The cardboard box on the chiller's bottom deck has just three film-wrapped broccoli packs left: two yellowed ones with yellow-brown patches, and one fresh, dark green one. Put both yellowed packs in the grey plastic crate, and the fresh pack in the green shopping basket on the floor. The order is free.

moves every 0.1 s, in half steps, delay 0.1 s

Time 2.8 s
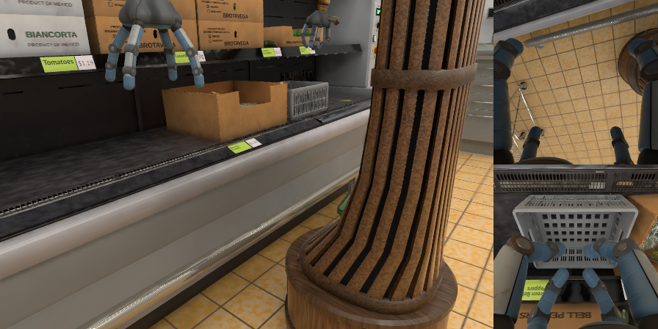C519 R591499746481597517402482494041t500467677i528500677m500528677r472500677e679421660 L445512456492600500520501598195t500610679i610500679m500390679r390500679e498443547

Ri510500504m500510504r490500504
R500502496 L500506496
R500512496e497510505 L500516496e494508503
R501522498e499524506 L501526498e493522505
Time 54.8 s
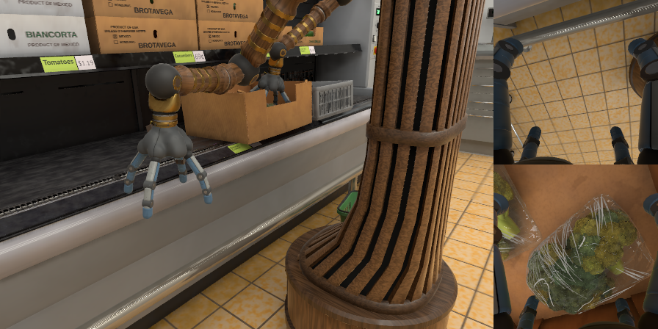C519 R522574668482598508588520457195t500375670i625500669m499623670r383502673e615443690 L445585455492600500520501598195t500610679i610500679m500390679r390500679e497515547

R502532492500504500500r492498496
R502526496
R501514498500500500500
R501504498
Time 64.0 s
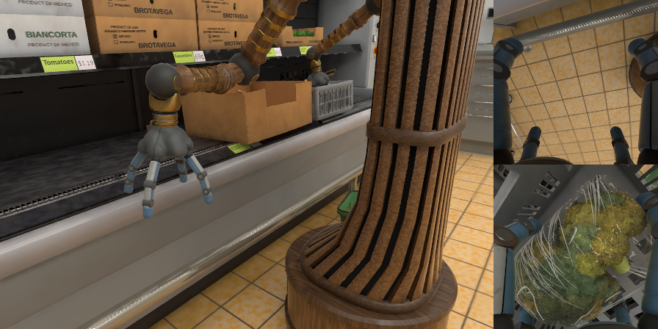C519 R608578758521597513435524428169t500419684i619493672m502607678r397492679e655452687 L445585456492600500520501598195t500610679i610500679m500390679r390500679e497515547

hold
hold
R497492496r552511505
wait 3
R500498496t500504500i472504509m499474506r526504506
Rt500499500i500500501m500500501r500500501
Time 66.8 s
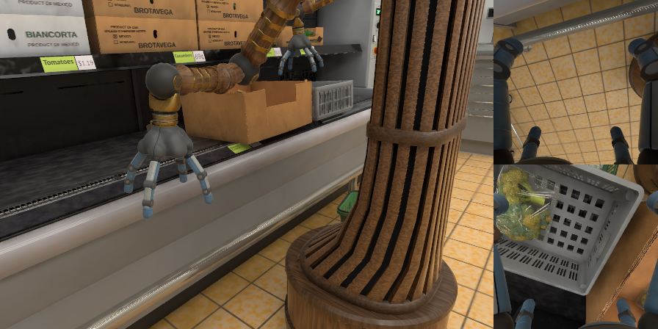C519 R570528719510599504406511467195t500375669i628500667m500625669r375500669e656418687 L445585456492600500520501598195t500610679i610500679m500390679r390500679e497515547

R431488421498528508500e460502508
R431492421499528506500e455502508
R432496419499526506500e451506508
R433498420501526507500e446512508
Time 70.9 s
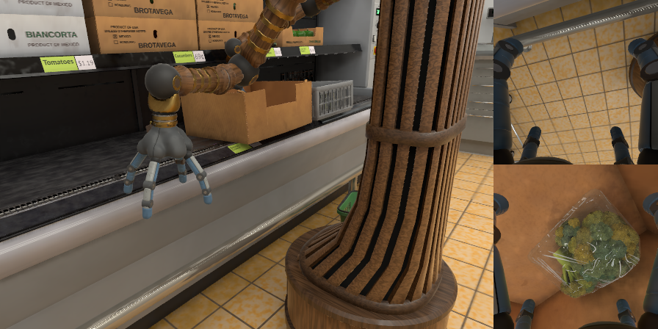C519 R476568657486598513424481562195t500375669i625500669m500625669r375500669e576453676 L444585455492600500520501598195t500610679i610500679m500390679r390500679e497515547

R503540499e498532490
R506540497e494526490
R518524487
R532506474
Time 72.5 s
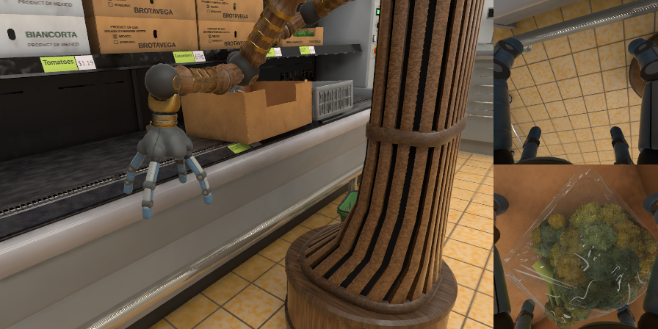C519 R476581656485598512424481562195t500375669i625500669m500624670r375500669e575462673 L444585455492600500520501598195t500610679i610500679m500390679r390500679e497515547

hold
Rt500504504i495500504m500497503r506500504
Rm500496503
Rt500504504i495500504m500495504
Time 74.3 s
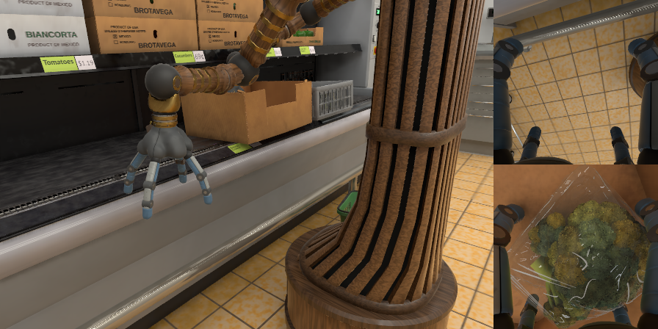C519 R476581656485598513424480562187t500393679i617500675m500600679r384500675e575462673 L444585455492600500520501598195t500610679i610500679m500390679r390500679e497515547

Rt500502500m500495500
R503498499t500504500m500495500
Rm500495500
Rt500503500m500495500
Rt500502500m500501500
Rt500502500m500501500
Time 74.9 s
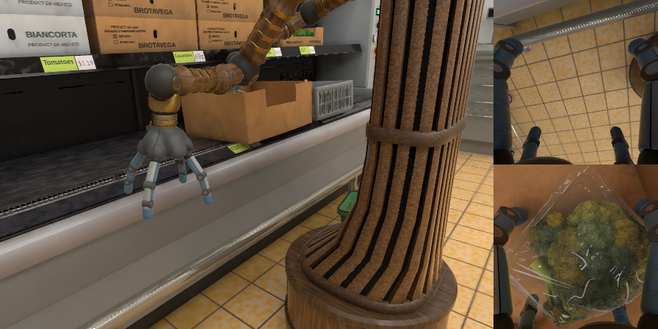C519 R476581655485598513424480562176t500399679i617500675m500594679r384500675e575462673 L444585455492600500520501598195t500610679i610500679m500390679r390500679e497515547

hold
Rt500501500
Rt500501500
hold
Rt500499501i494500503m500495501r505500502
Rt500510503i476500508m500477502r522500507
Rt500525503i456500509m500457499r542500509
Rt500536502i441500507m500443494r559500508
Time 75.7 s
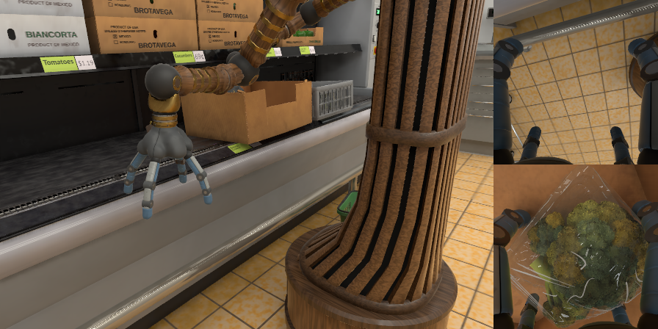C519 R476581656485598513424480562168t500404681i612499677m500591679r386499676e575462673 L444585455492600500520501598195t500610679i610500679m500390679r390500679e497515547

Rm501443493r560501507
hold
Ri447500506
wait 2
R519482508498492499500e514484512
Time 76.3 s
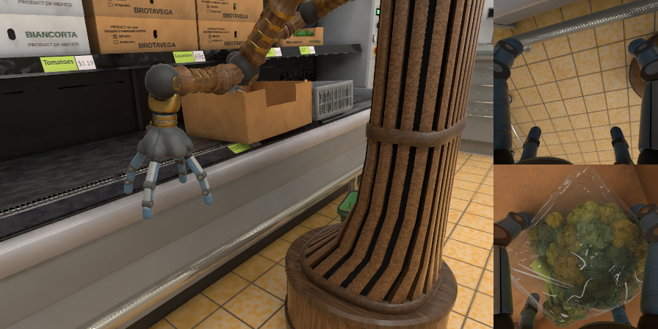C519 R476581655485598513424480562166t500406681i609500677m499591679r387500676e575462673 L444585455492600500520501598195t500610679i610500679m500390679r390500679e497515547

R536462514498486499500e534470527
R542448520500484500500e540458532
R547440518498482499500
R556430523498476499500
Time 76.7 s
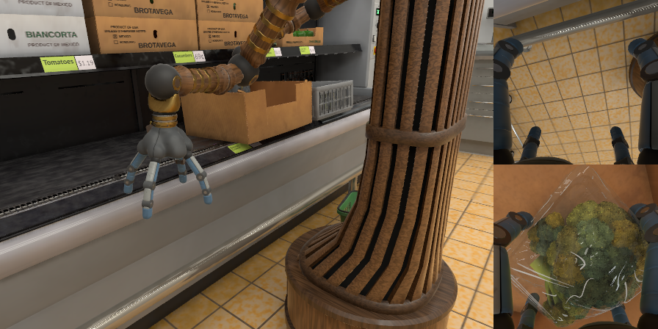C519 R485572659484598510417481552166t500405681i609500677m499591679r387500676e584454680 L445585455492600500520501598195t500610679i610500679m500390679r390500679e497515547

R564422529499472497500
R569418532497472496500e566434533
R571416533497470496500e573430529
R573418534497468496500e576438524
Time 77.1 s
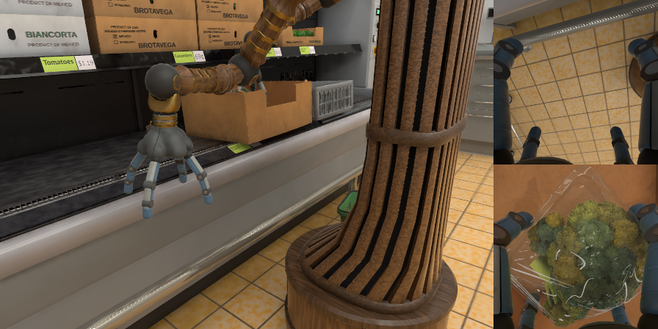C519 R498558664484598506408483535166t500405681i609500677m499591679r386500676e596443686 L445585455492600500520501598195t500610679i610500679m500390679r390500679e497515547

R572420535496470495500e576442519 Le502498501
R573422538496470495500e577442513
R572422540496470495500t499533501i448501506m500443493r560502507e577448509
R573426542496470495500e579458505
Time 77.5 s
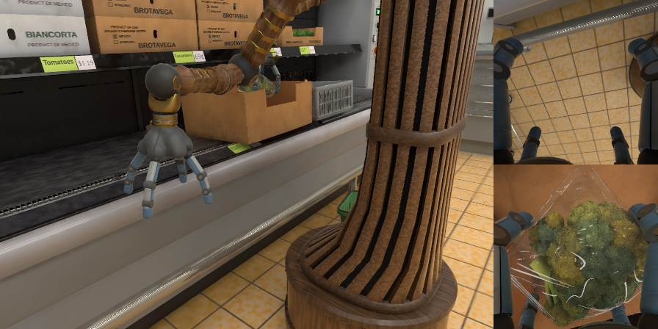C519 R514541672486599500402486512166t500405681i609500677m499591679r386499676e615429690 L445585455492600500520501598195t500610679i610500679m500390679r390500679e497515547

R574430548495468497500e580464501
R578438554494468499500e582472498
R580446558494470499500e581484495
R582458563494470499500e578496493
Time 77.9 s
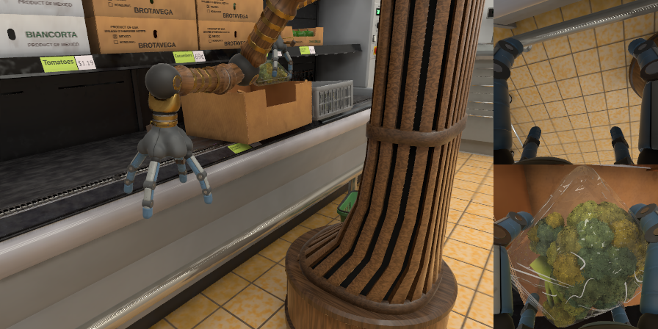C519 R530528683488599493402487489166t500405681i608500677m498591679r386500676e634421691 L445585455492600500520501598195t500610679i610500679m500390679r390500679e497515547

R581468565492468503500e574506492
R581478569494468503500e571514490
R581486574494470503500e562520490
R578496575495472504500t499533501r560503507e550524490
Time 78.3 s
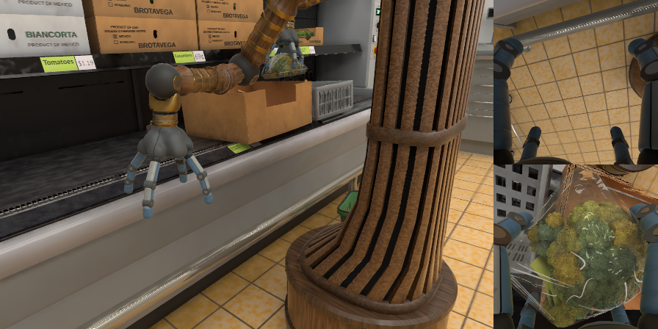C519 R548522698488598485408484465166t500405681i608500677m498591679r386500676e653421688 L445585456492600500520501598195t500610679i610500679m500390679r390500679e497515547

R576504574497470505500t499533501e543528491
R574514575499470506500t499532501r560504507e536534492
R569520575499470506500t499532501e526536493
R565528570502472505500t499532501e515538497
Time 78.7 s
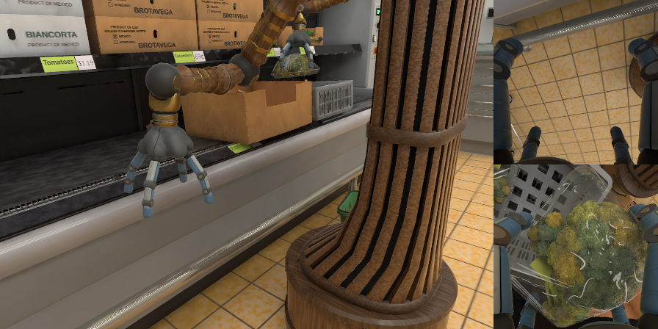C519 R566525715488597479419478445166t500405681i608500677m499591679r386500676e664427686 L445585456492600500520501598195t500610679i610500679m500390679r390500679e497515547

R557528564503474504500t499532501r561504507e507530499
R544522546503480504500t499532501e500522500
R526514527504488502500t499532501
R512502511t498532501
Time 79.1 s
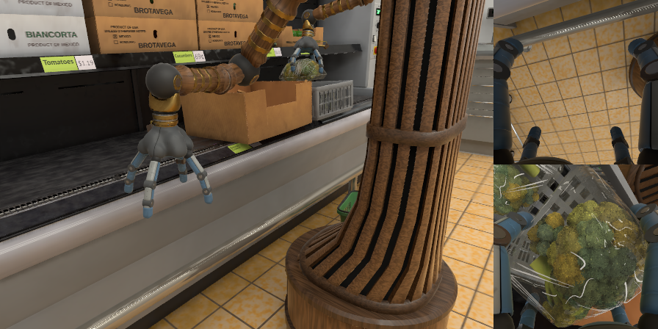C519 R577532727488597477431475432166t500405681i608500677m499591679r386500676e668435685 L445585456492600500520501598195t500610679i610500679m500390679r390500679e497515547

Rt498532501i449500507
R499494497t498532501
Rt498532501
Rt498532501
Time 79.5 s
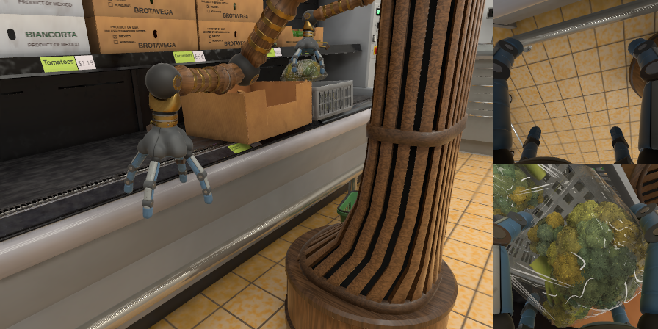C519 R578532728488597478432476431166t500405681i609500677m499591679r386500676e668435685 L445585455492600500520501598195t500610679i610500679m500390679r390500679e497515547

Rt498532501r562504507
R499492497t498532501i450500507m500442493
R498490495t498532501
R498492495t498532501r561504507
Rt498532501
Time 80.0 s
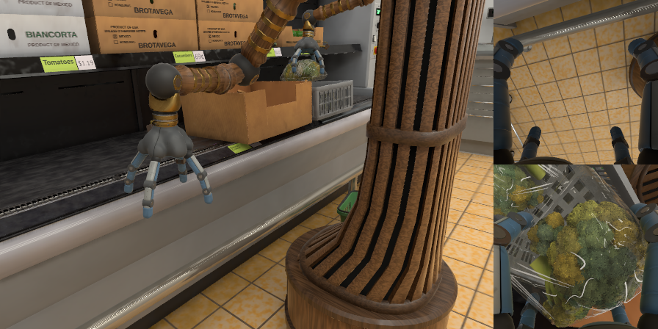C519 R577532728489597478432477431166t500405681i609500677m499591679r387500676e668435685 L445585456492600500520501598195t500610679i610500679m500390679r390500679e497515547

Rt498532501
Rt498532501i450501507
R502506496t498532501
R505534496t498532501
R506560497t498532501i451501507e490542502
R508574497t498532501e488546501
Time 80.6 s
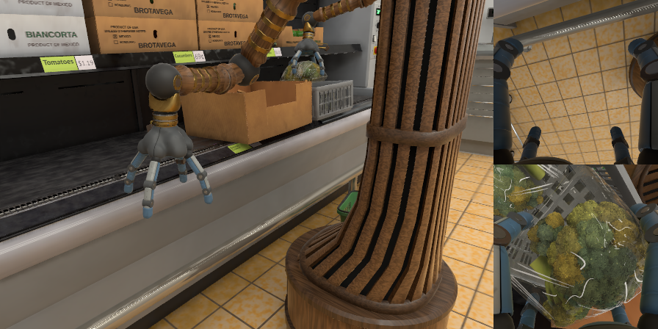C519 R578536728488597478432476431166t500405681i609500677m499591679r387500676e668438685 L445585455492600500520501598195t500610679i610500679m500390679r390500679e497515547

R507570495t498532501e486544502
R507556495t498532501e488534501
R505542496t498532501e488530501
R504534497502500501500t498532501e491526500
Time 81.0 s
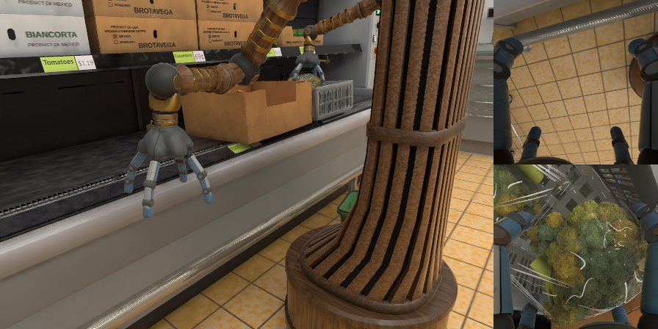C519 R579554728489597478432476431166t500405681i609500677m499591679r387500676e666448684 L445585456492600500520501598195t500610679i610500679m500390679r390500679e497515547

R503532495t498532501e491522500
R503532495t498532501i452501507e492524498
R502532496t498532501e487526500
R502532496t498532501e487524500
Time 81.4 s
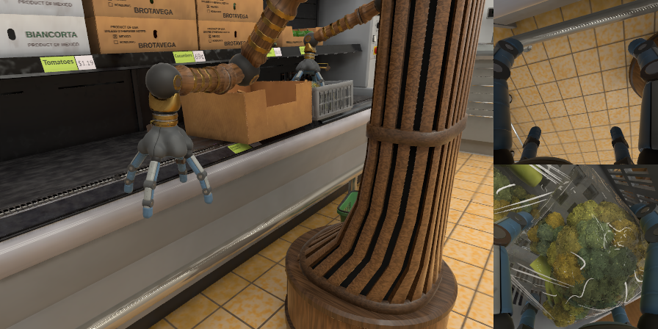C519 R580561727488597478432476431166t500405681i609500677m499591679r387500676e665452684 L445585456492600500520501598195t500610679i610500679m500390679r390500679e497515547

R504530497t498531501m500441493r562504507e486522502
R505528496t498531501e489524499
R502522496t498531501r561504507e488516501
Rt498531501e490510502
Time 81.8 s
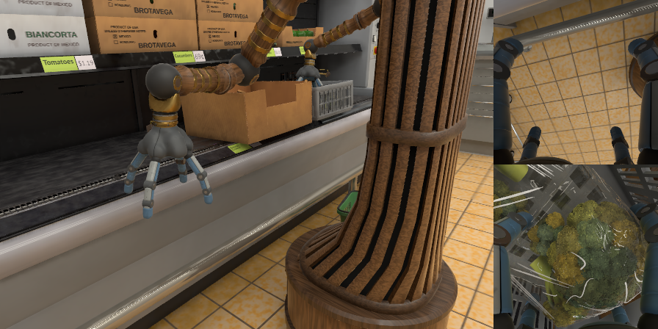C519 R580569727489597478432476430166t500406681i609500677m499591679r387500676e663457683 L445585455492600500520501598195t500610679i610500679m500390679r390500679e497515547

Rt498530501m500441493
Rt498530501
Rt498530501
R503498499t498517501i474500506m500466500r534502508
R503500499t500502500i497500501m500497500r503500501
Rt500499500i500500501m500501500r499500499
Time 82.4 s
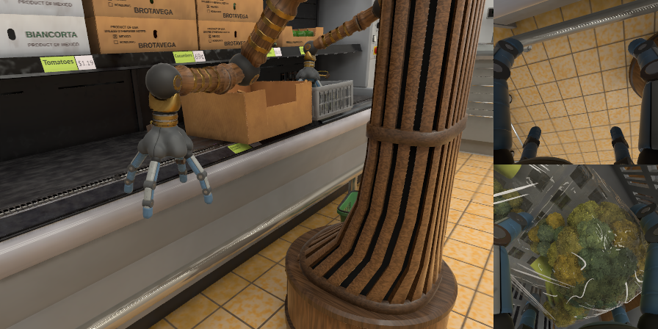C519 R580571727489597479432477430166t500406681i609500677m499591679r387501676e663458683 L445585456492600500520501598195t500610679i610500679m500390679r390500679e497515547

R503500499t500498501i500500501m500501500r499499499
R504488502t500497501i501499501m500501501r499499499
R503460504t500494500i502500500m500502500r497500498
R504428509t500484497i506500497m500511500r491500494e505462507
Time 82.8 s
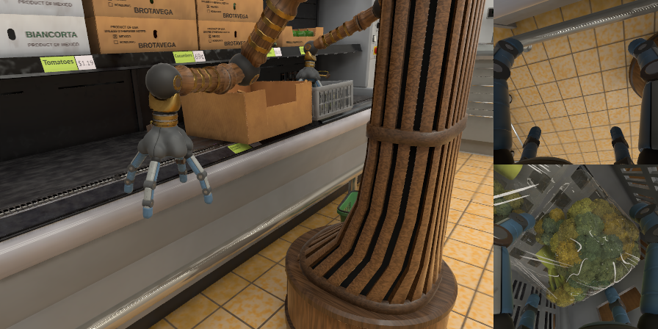C519 R580570727489597479432477430167t500407682i611501678m499594679r385501675e663457683 L445585456492600500520501598195t500610679i610500679m500390679r390500679e497515547

R507408513t500479493i509500494m500522495r486500491e507448508
R513400514i507500496m501520495r489499493e517446502
R519400510502498501500t500491496i502500499m501513496r495499497e523446499
R535414493505492503500r501500501e545448487
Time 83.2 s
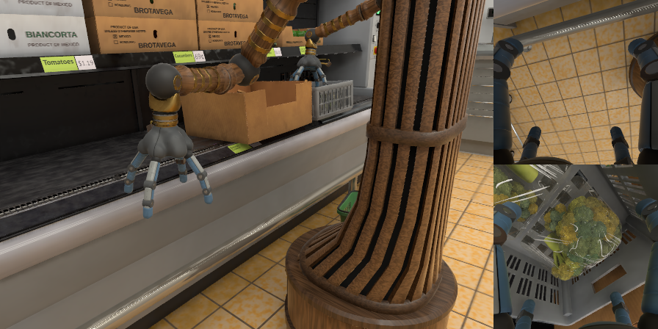C519 R582552730488597479432477431195t500386676i619500673m499612676r373500668e668447684 L445585455492600500520501598195t500610679i610500679m500390679r390500679e497515547

R561442464512484504500t500499499m500502499r503500502e577454470
R580468442518478505500r504500503e598462454
R585482436522476505500r505500504e605472442
R584490434521474507500r505500504e606478431
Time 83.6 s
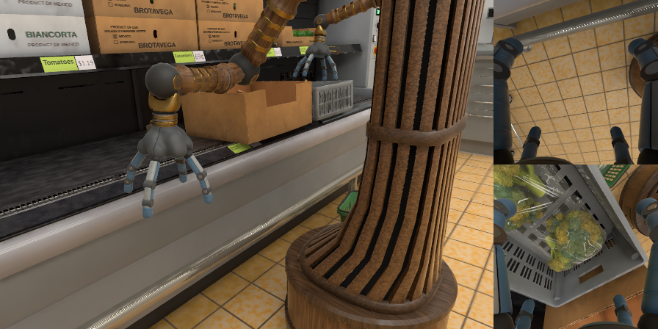C519 R597539723487599490443484420195t500383674i618500674m500618674r375500669e691434673 L445585455492600500520501598195t500610679i610500679m500390679r390500679e497515547

R582490434522474509500t500499500r505500503e601480424
R581498436523476508500r505500503e598488416
R582504439521476507500r503500502e592492410
R577510443519476508500e576482416
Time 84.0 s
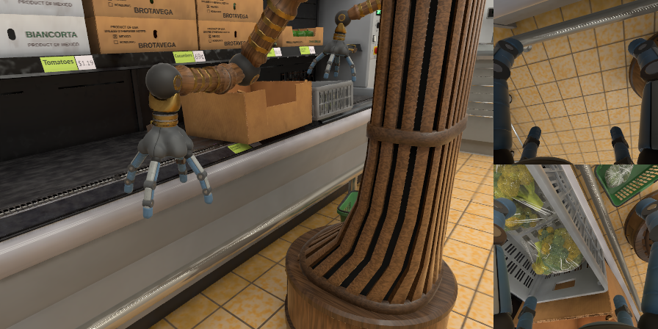C519 R613537711483599503458496409195t500382674i618500674m500618674r381500673e708430659 L445585455492600500520501598195t500610679i610500679m500390679r390500679e497515547

R569518450519478508500e550450434
R563524456517478507500e521412459
R564538459518476505500e499406479
R566558460519476503500e498442486
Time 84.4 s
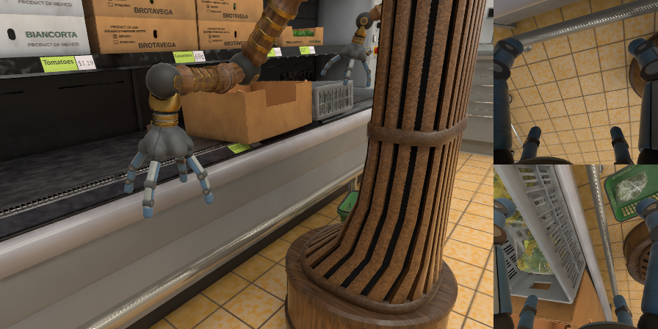C519 R628542700476596514475509403195t500382674i618500674m500618674r382500674e720419644 L445585455492600500520501598195t500610679i610500679m500390679r390500679e497515547

R556576471515478501500e502500496
R542588484510480498500e507546504
R527592496509486496500e508578506
R513586505508490493500e504584509
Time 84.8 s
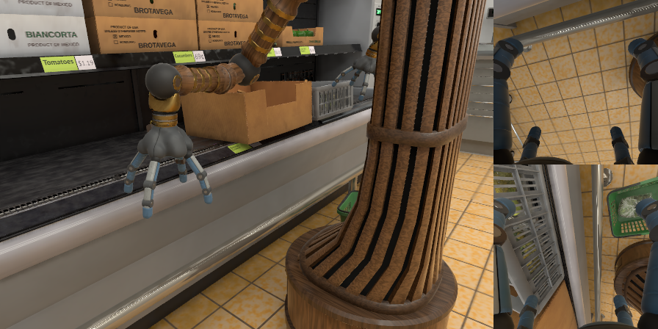C519 R641561695472594521494520402195t500382674i618500674m500618674r382500674e722421642 L445585456492600500520501598195t500610679i610500679m500390679r390500679e497515547

R505564507506494492500e501572507
R500540504503498495500e500548504
R502518501502500496500e499528502
R501504498e500512500
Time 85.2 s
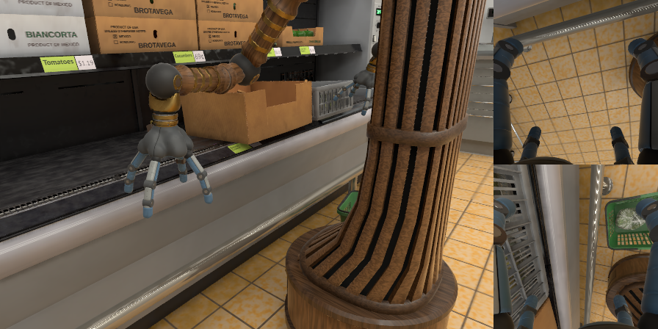C519 R642574696475594523500524403195t500382674i618500674m500618674r382500674e722432644 L445585456492600500520501598195t500610679i610500679m500390679r390500679e497515547

hold
hold
hold
hold
R488498510
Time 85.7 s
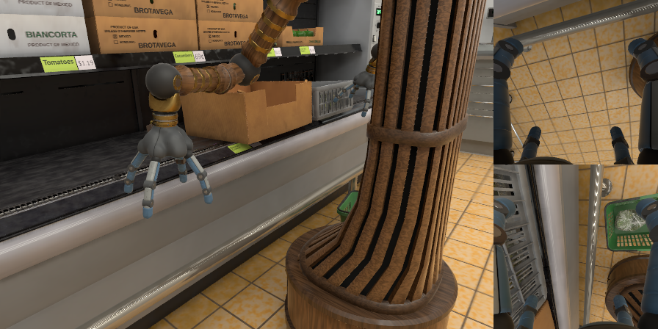C519 R642574696475594524500524403195t500382674i618500674m500618674r382500674e722433643 L445585455492600500520501598195t500610679i610500679m500390679r390500679e497515547

R475498521
R468498526
R467498528
R464498533
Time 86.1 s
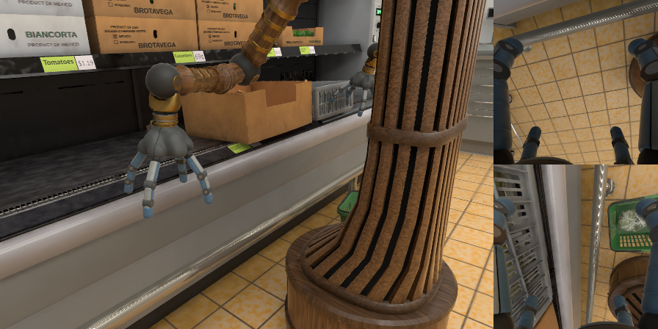C519 R638574701475594524500524403195t500382674i618500674m500618674r382500674e718433648 L445585455492600500520501598195t500610679i610500679m500390679r390500679e497515547

R457496539
R451496542r497497499
R450496544r496495498
R450496544r495494498
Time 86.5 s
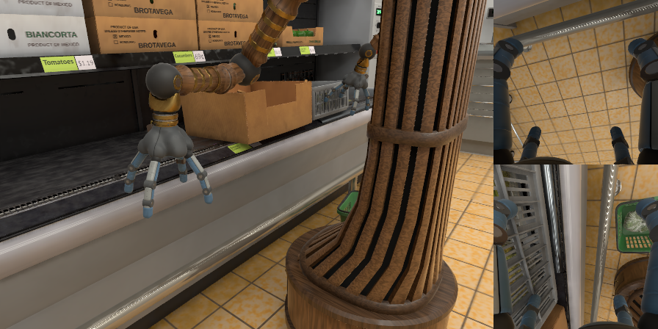C519 R630574709476594524500524403195t500384675i618500674m500618674r386504676e711434656 L445585456492600500520501598195t500610679i610500679m500390679r390500679e497515547

R453496543t500498499r494495497e456506540 L500500500
R452496545502498501500t500497498r494494497e458506537
R454496544r493495497e456506536
R453494543e455506535
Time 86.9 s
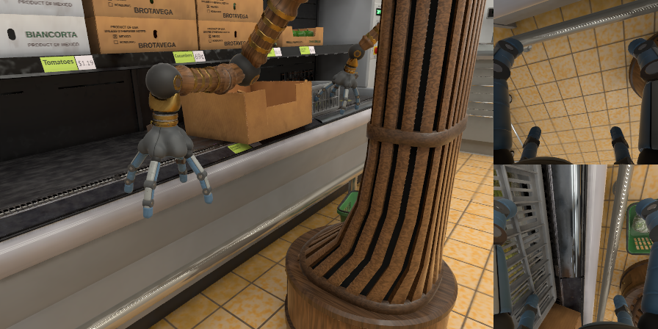C519 R620574718475594523500524403195t500384675i618500674m500618674r384500675e702435665 L445585456492600500520501598195t500610679i610500679m500390679r390500679e497515548

R453494543t500496499e456510531
R460494538e472522519
R469496529e487534507
R482496513t500497499r496498498e497526501 L500500496
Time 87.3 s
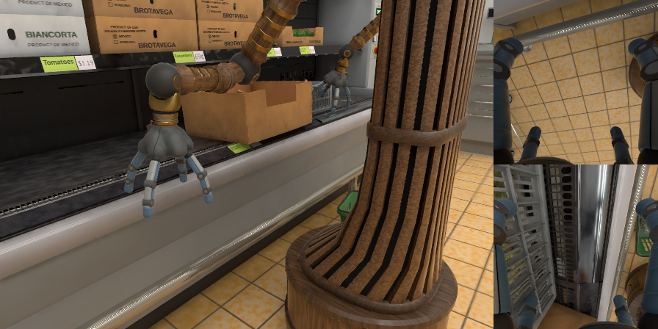C519 R611574728475594523501524403195t500382674i618500674m500618674r382499674e694437671 L445585456492600500520501598195t500610679i610500679m500390679r390500679e497514547

R493496505e497512501
Rr497499498
Rr497500498
R500496496t500499499
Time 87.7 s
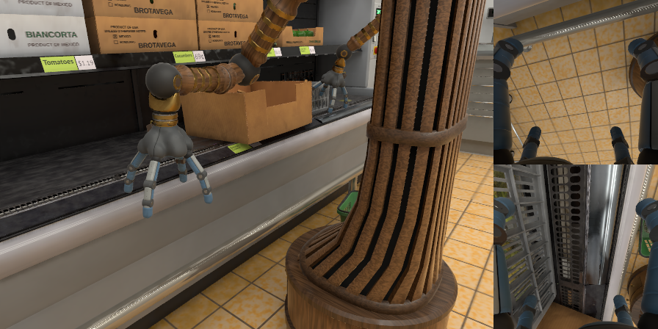C519 R608574730475594524501524403195t500381674i618500674m500618674r381498674e694440671 L445585455492600500520501598195t500610679i610500679m500390679r390500679e497515547

R509496471500498500500r498500499
R518496440498496499500
R527496415496496500500t500501501r502501501
R529496402496494500500t500502501r503501502
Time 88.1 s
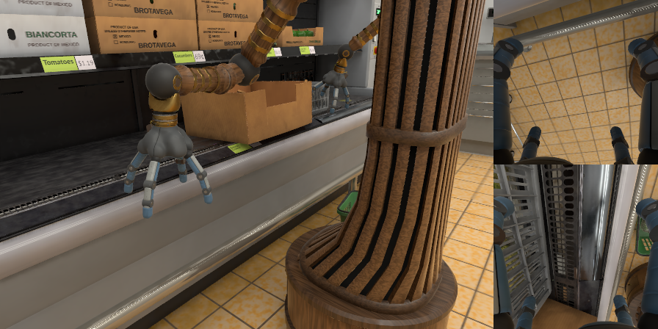C519 R610574723475594523502524403195t500380673i618500674m500618674r379498673e697440668 L445585456492600500520501598195t500610679i610500679m500390679r390500679e497515547

R527498397496494498500
R523498395495494497500r502501501
R515498393495494497500
R508500394495494497500
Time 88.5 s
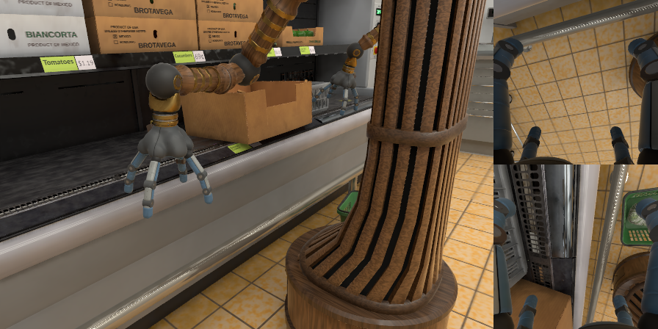C519 R616573698476595519507521402195t500382674i618500674m500618674r382500674e710440657 L445585455492600500520501598195t500610679i610500679m500390679r390500679e497515547

R498500393495494497500
R485500395495496497500e517536475
R471500397496498495500
R459502402497498494500
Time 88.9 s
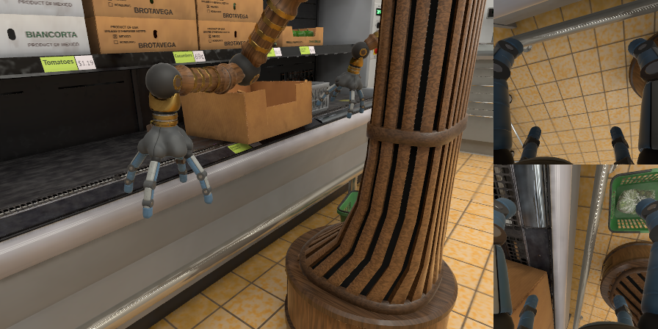C519 R615574678476596515511518402195t500382674i618500674m500618674r383500674e715445652 L445585455492600500520501598195t500610679i610500679m500390679r390500679e497515547

R449502408497500494500
R441502410496502495500e468572515
R435500412496502495500e457580518
R431500416497502494500e441586526
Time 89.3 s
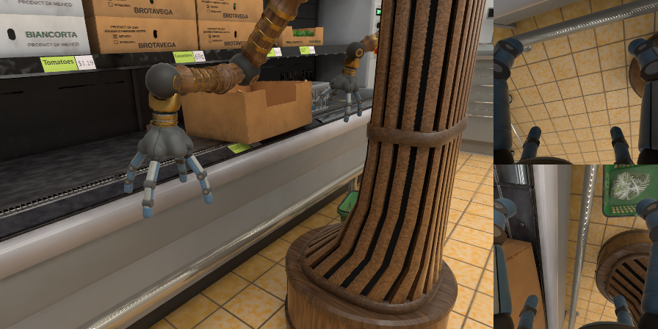C519 R605574657480597513511515402195t500382674i618500674m500618674r382500674e711459652 L445585456492600500520501598195t500610679i610500679m500390679r390500679e497515547

R429500420498502495500e430588526
R426500421500502496500e422590524
R426498421499502497500e413590520
R425496423499504497500e408592513
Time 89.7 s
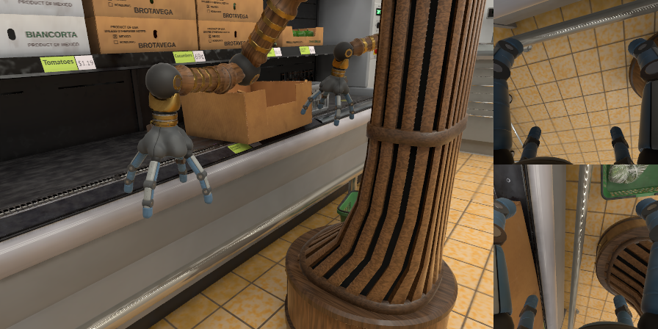C519 R587574637484598512509513401195t500382674i618500674m500618674r382500674e692483658 L445585455492600500520501598195t500610679i610500679m500390679r390500679e497515547

R425494423e402592505
R427492424501502498500e401590495
R432490426502504501500e403582487
R439490432503504504500e413570481
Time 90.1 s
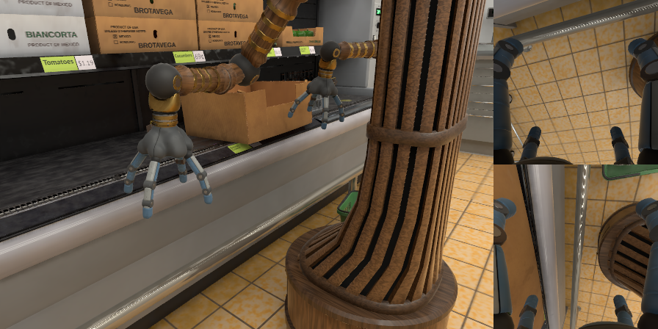C519 R570573620486598512507513401195t500382674i618500674m500618674r382500674e671502657 L445585455492600500520501598195t500610679i610500679m500390679r390500679e497515547

R455490447e433552481
R471492465502500501500e456534486
R487496482502500501500
hold
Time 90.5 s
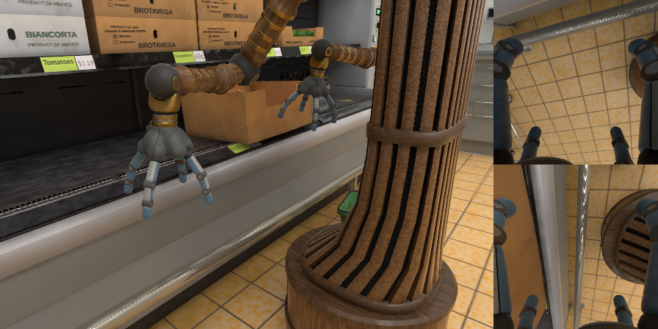C519 R562571611485598514505515401195t500382674i618500674m500618674r382500674e661510654 L444585455492600500520501598195t500610679i610500679m500390679r390500679e497515547

hold
hold
hold
R502500501
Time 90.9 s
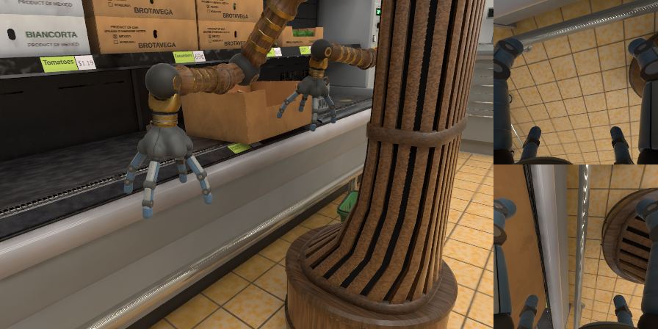C519 R561571610485598514505515401195t500382674i618500674m500618674r382500674e660511654 L445585455492600500520501598195t500610679i610500679m500390679r390500679e497515547

R502502501
hold
hold
hold
R490498511
